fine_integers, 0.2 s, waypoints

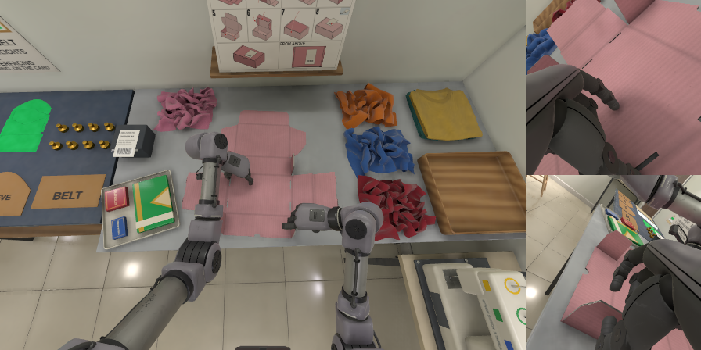R 310 -105 878, 3 25 -97, 11 96 25, 17, tips 16 24 108, 23 69 109, 5 44 74, -11 40 66, -27 37 59. L 495 87 817, 0 -1 -100, 18 98 -1, 50, tips 15 1 125, 24 -86 125, 5 -43 73, -11 -41 65, -27 -38 59. Base. Head 0 69. Camera 217 1 1571, 36 0 -93, 0 -100 0
31033,-10507,87787,1783,30976,3924,1723,1582,2393,10779,2288,6869,10918,500,4361,7384,-1130,3998,6574,-2698,3729,5912,49484,8749,81668,-2793,-31267,84,5046,1471,52,12477,2409,-8641,12544,500,-4348,7303,-1137,-4063,6523,-2713,-3795,5873,0,0,0,5,12004

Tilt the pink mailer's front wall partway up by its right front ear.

30636,-10121,85784,1719,31028,3871,1210,1582,2893,10679,2289,6369,10718,500,4361,7084,-1130,3998,6374,-2698,3829,5712,48756,8634,79953,-2687,-31294,-387,5458,1510,78,12471,2468,-9268,12608,500,-4348,7314,-1139,-4062,6533,-2718,-3792,5794,2,26,8,-17,12003
